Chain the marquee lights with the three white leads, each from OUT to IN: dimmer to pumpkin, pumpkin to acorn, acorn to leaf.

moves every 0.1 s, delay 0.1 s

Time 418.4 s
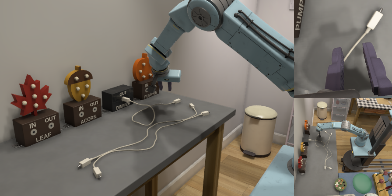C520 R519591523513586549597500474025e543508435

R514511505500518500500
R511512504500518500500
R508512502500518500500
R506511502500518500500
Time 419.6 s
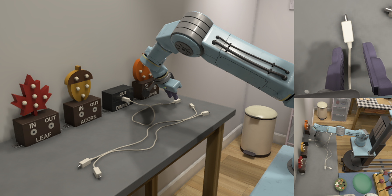C520 R528601526539587531562500422025e534526440

R509505507500502500500
R511509508500502500500
R509511506500502500500
R507511504
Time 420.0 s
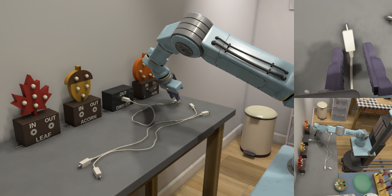C520 R531604529540587530560500420025e535528444

R505508502
R503504500
R501502500
hold
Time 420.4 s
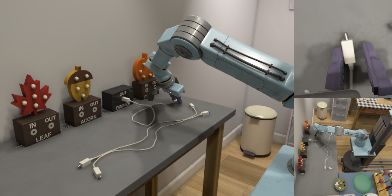C520 R533607530540587530560500420025e535528444

R499500500500500500475
hold
hold
hold
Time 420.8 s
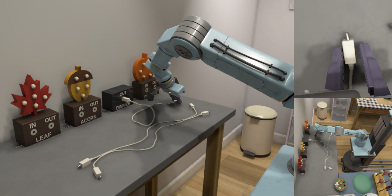C520 R533607530540587530560500420013e535529444

hold
hold
hold
hold
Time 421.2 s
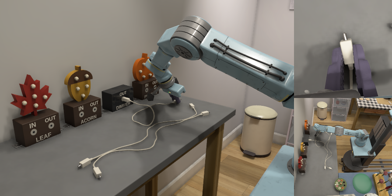C520 R533607530540587530560500420013e535529444

R500491500
R499483501
R497483501500496500500
R496489501499491500500
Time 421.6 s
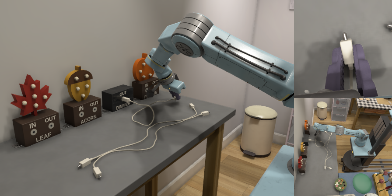C520 R533602530540587530560500420013e535527444

R495491501499486500500
R495491502500483501500
R493492502499482501500
R492492502499482501500
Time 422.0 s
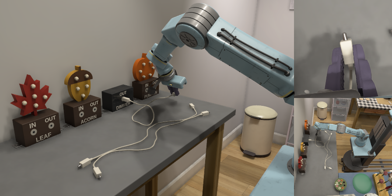C520 R530598531532587538576500435013e538520442

R491492502499482501500
R489493501499482501500
R488496501499482500500
R488497501499482500500
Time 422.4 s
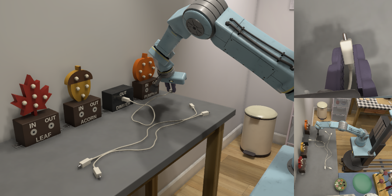C520 R526595531520588543591500459013e542513442

R488498501499482501500
R487498501499482501500
R487500501499482500500
R487500501499482500500
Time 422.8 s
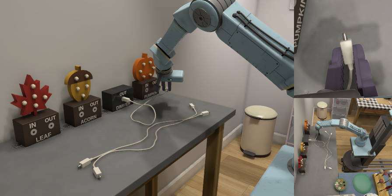C520 R520594532507589546599500485013e547509445

R488501501499482501500
R489501500499482501500
R490502500499482500500
R490503501499482500500
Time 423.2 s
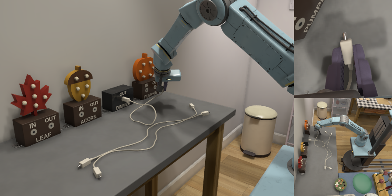C520 R515595532493589544599500516013e554505451

R491503502499481500500
R492503501499481500500
R494504501499482500500
R495504501499482500500
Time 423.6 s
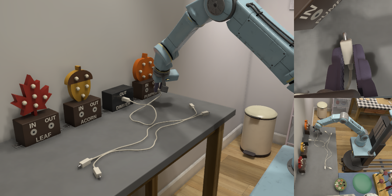C520 R511597533481590539590500543013e561504459

R496504501499482500500
R496503500499482500500
R497503500499482499500
R497503500499482499500
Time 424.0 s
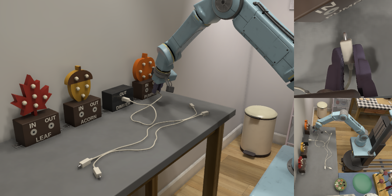C520 R510598533472591532575500566013e568504467

R498503500499485500500
R499502500500489500500
R499500500500494500500
R499500500
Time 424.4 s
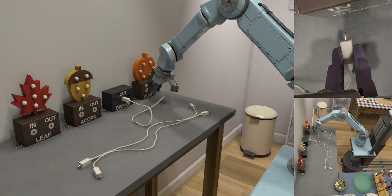C520 R509599533468591527563500578013e573505472

hold
hold
hold
hold
R497500504
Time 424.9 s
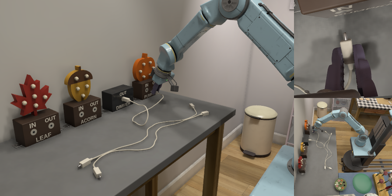C520 R509599533468591526563500578013e573506472

R493500509
R492501510
R492500508
R493500506
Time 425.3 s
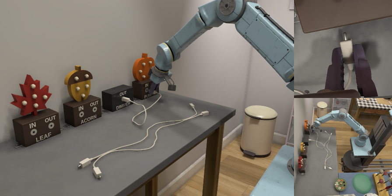C520 R506599536468591526563500578013e571509474

R494500506
R495500506
R493500506
R493500506
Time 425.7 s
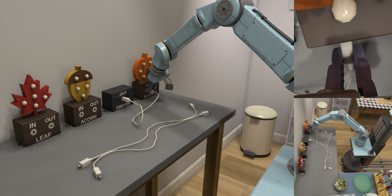C520 R504599538468591526563500578013e570511475

R494500506
R494500506
R494500505
R498500502
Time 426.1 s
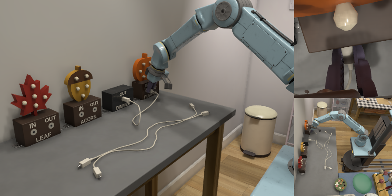C520 R503599539468592525563500578013e569512475

R501500500
R502500499
hold
hold
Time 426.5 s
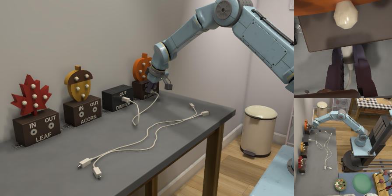C520 R503599539467591526563500578013e570511475

hold
hold
hold
hold
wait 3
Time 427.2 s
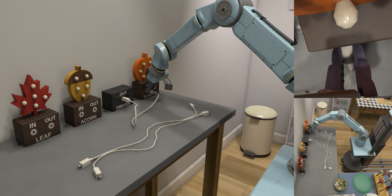C520 R503599539467591526563500578013e570511475

hold
hold
hold
hold
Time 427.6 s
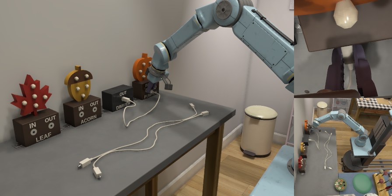C520 R503599539467591526563500578013e570511475

hold
hold
hold
hold
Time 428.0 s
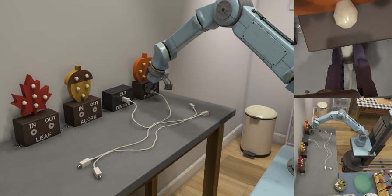C520 R503599539467591526563500578013e570511475

R501500499500500500512
hold
hold
hold
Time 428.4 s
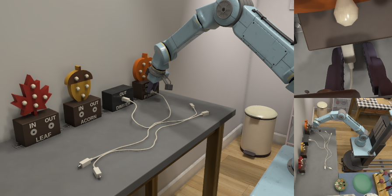C520 R503599538467591526563500578025e570511475

R501498500
R502491497
R505483493
R515479485500502500500
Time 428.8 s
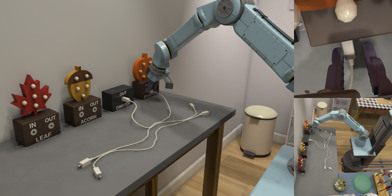C520 R504595537467591526563500578025e571508473

R525480479500505500500
R534487475501510501500
R539496472501515501500
R543501470502518501500
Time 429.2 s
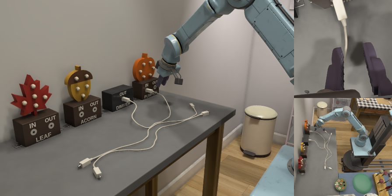C520 R516590528470590531571500570025e576497465

R543502470502519502500
R543503471502519501500
R542506472502519501500
R535515475502519501500
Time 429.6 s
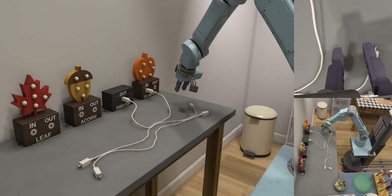C520 R535590516478588541588500548025e578487450

R529523480502519500500
R519524487501516500500
R511519493502512500500
R506511498501507500500
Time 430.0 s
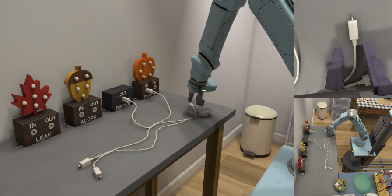C520 R546599508488587548597501524025e570487441

hold
hold
hold
hold
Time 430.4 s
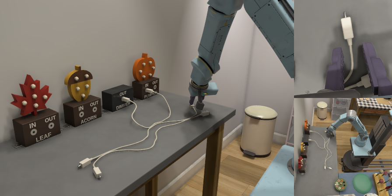C520 R547601508490587549598500520025e566489440

hold
R498503506
R497506513
R498509515
R499511513500501500500
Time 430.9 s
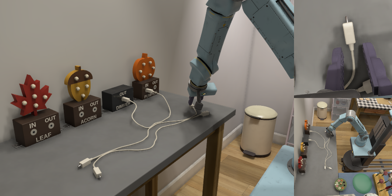C520 R547602511490587549598500520025e565490442

R500511510
R501510507
hold
hold
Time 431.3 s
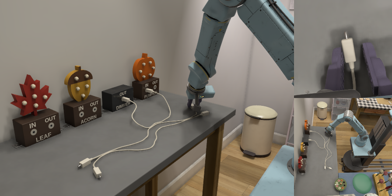C520 R547607516490587549598500519025e564494448

R500500500
R500501500500500500475
R500500500
hold
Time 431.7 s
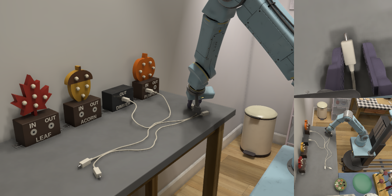C520 R546607515490587549598500519025e564494448

hold
hold
hold
hold
hold
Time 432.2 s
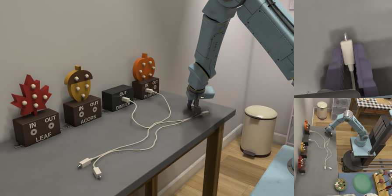C520 R546607516490587549598500519013e564494448

hold
hold
hold
hold
R499492501
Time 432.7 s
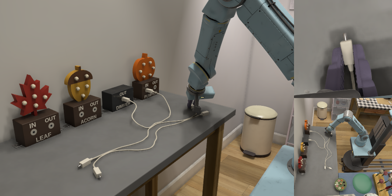C520 R546607516490587549598500519013e564494448

R497483503500499500500
R491477509500496500500
R485478516500492499500
R479483524500487500500
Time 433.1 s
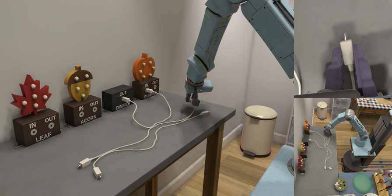C520 R543598519488587548597500525013e568491447

R475489528500484500500
R473494530500482500500
R472497529500481501500
R474500530500482501500
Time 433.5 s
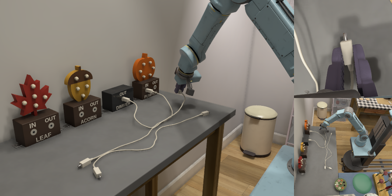C520 R532595530478587544589499546013e573493456

R474502529500482500500
R475504525500482500500
R480506521500483501500
R485508514500485501500
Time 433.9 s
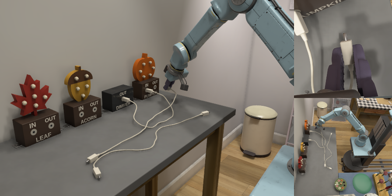C520 R520597543465587535571500571013e582503475

R491509508501489501500
R495505503501494501500
R498502501
hold
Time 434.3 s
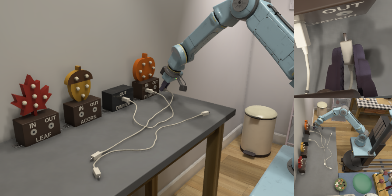C520 R518599545461586532563500578013e584507480

hold
hold
hold
R497500505
R494500509499500499500
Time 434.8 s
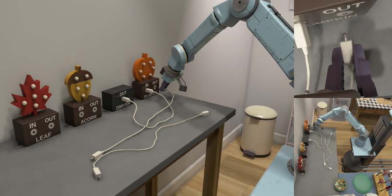C520 R517599546461586532563500578013e584508481

R492501510
R492500508
R494500507
R495499506
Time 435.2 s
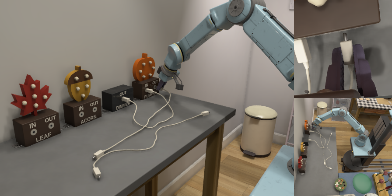C520 R514599549462587531563500578013e582511482

R494499505
R493501506
R493501507
R493501506
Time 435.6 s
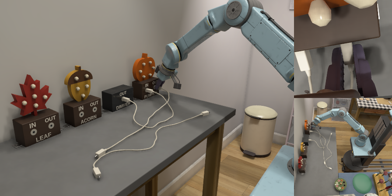C520 R512599550462587531563500578013e580513483

hold
hold
R498501503
R501501500
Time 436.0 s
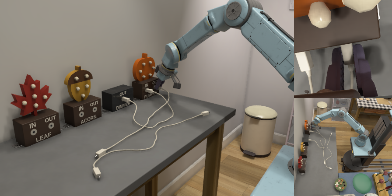C520 R512599550462587530563500578013e580514483

R501501499
R501501499
hold
hold
R501501499500500500512
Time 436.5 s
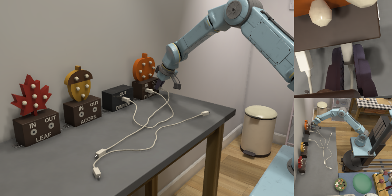C520 R512599550461587531563500578013e581513483

hold
R501500500
hold
R501495499
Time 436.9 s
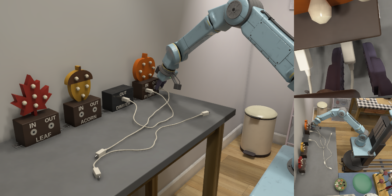C520 R513599550461587531563500578025e581513483

R503487495
R503480487500499500500
R501478476500497500500
R496483465500492500500
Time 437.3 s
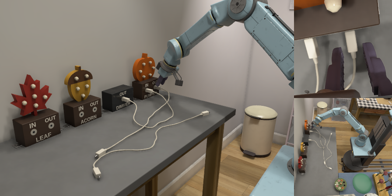C520 R514592545461587531561500579025e583506479

R488491456500486500500
R484498453500482500500
R482501452499481500500
R483500452499481500500
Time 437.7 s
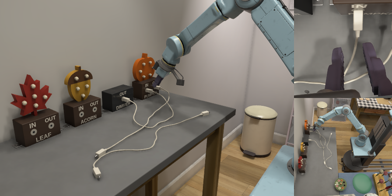C520 R509590527455587522544500590025e586500475

R482501451500480500500
R483501451500480500500
R483500451499481500500
R483500451500481500500
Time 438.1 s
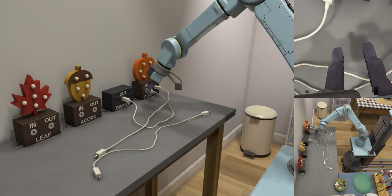C520 R500590503451587506512500599025e587498473

R483500451500481500500
R483501451499481500500
R484501452499481500500
R484500452500481500500
